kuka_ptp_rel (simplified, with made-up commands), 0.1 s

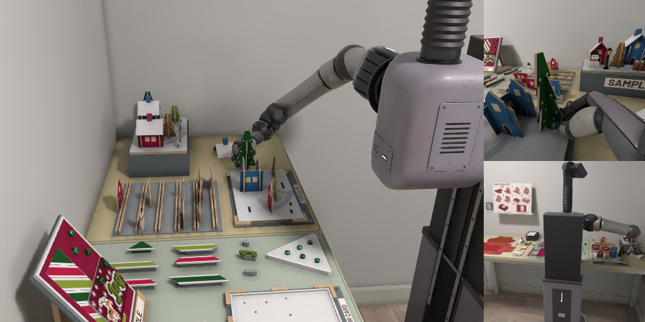R joints 111 101 26 68 -1 -60 -60, 312 -461 31, 8 76 -64, 99 -11 0, 0, tips 13 32 105, 21 43 106, 5 45 106, -8 36 47. Torso joints 796. Base. Camera 450 728 614, -10 -90 -43, -99 10 1

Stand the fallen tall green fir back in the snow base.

PTP_REL {A1 0.96, A2 -0.82, A3 -1.64, A4 -0.81, A5 0.88, A6 -0.67, A7 -0.60}
